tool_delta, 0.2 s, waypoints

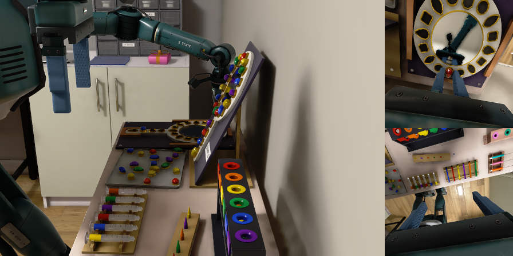R -162 169 591, 0 100 0, 1 0 -100, 110. L 86 457 1234, 0 100 -1, -2 1 100, 20. Base. Camera 1290, 0 35 94, 100 -1 0

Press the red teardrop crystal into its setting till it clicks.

R500500500 L499500492499499501500 B500500500
